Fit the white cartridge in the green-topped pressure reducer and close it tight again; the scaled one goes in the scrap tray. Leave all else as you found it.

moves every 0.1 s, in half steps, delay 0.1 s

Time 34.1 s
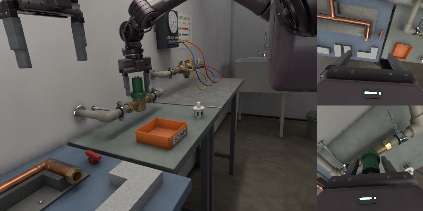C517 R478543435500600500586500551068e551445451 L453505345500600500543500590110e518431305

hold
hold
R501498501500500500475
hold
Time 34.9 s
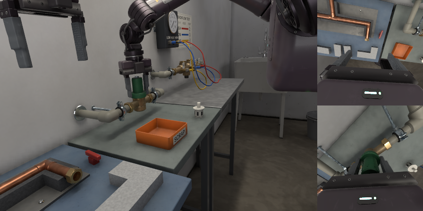C517 R478544436501600500589499546056e550446451 L453505345500600500543500590110e518431305

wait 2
R503498500499484501500
R503496500499466501500
R503494500499460501500
R504494499500452500500
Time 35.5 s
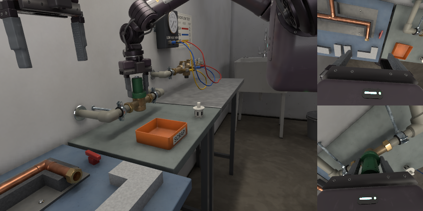C517 R478544436500600500583500556057e551445450 L453505345500600500543500590110e518431306

R503492500500452500500
R503492500500456500500
R503492500500472500500
hold
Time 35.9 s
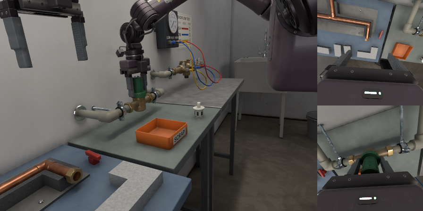C517 R478543435500600500562500579057e552443448 L453505345500600500543500590110e518431305

R503498503500500500500
hold
hold
R503488500
R503476500
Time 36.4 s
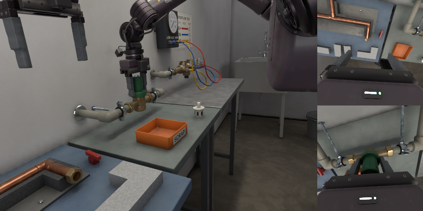C517 R478542435500600500561500579057e552442448 L453505345500600500543500590110e518431305

R504460501
R504448501
R504446501
R503452500
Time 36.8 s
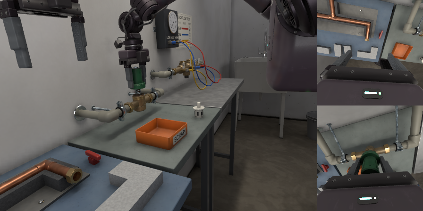C517 R478533435500600500561500579057e554439447 L453505345500600500543500590110e518431305

R503472500
hold
hold
hold
